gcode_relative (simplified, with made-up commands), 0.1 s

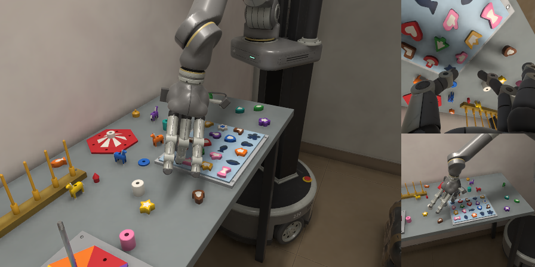R 649 438 864, 23 2 -97, 39 92 12, 43, tips 0 -35 176, 30 118 163, 0 32 179, -30 118 162. Base. Camera 910 1042 1278, -41 -77 -49, -88 48 -2

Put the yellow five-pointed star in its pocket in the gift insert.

G91 G1 X13.0 Y3.6 Z1.5 A3.2 B0.8 C-6.9 S45.5
M100 (index) 0.0 1.0 -0.6
M100 (ring) 0.0 0.3 -1.1
